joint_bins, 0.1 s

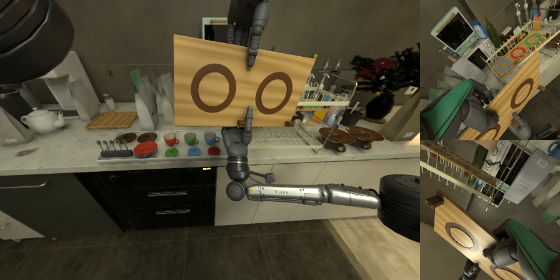R joints 75 37 -99 110 -70 -93 -60, 503 -104 311, 15 -15 98, 98 13 -13, 2, tips 16 36 124, 21 53 126, 5 52 124, -12 51 121, -27 49 109. L joints 135 -4 -91 48 100 -94 50, 518 -93 428, -14 1 -99, -99 7 14, 30, tips 15 -24 125, 21 -69 125, 4 -69 125, -12 -70 122, -27 -72 109. Torso joints 261. Base. Head 0 30. Camera 139 0 470, 81 0 -59, 0 -100 0

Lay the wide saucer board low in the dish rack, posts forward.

126 132 122 131 130 126 127 0 128 128 128 128 128 128 128 128 128 128 128 128 128 128 128 131 127 129 116 128 123 117 80 128 128 128 128 128 128 128 128 128 128 128 128 128 128 128 129 128 128 128 128 128
